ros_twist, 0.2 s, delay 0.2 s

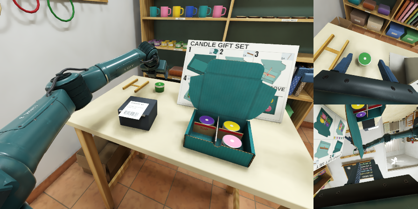R 577 -156 240, 0 100 -8, -100 0 -2, 30. L 757 327 100, 71 10 -70, 14 -99 -1, 76. Base. Head 25 32. Camera 111 37 371, 77 35 -53, 42 -91 0

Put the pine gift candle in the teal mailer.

right_twist: {linear: {x: 0.000, y: 0.000, z: 0.000}, angular: {x: 0.00, y: 0.00, z: 0.00}}
right_gripper: {position: 0.030}
left_twist: {linear: {x: 0.000, y: 0.000, z: -0.004}, angular: {x: 0.01, y: -0.02, z: -0.01}}
left_gripper: {position: 0.076}
cmd_vel: {linear: {x: 0.000, y: 0.000}, angular: {z: 0.00}}
head: {pan: 0.00, tilt: 0.00}
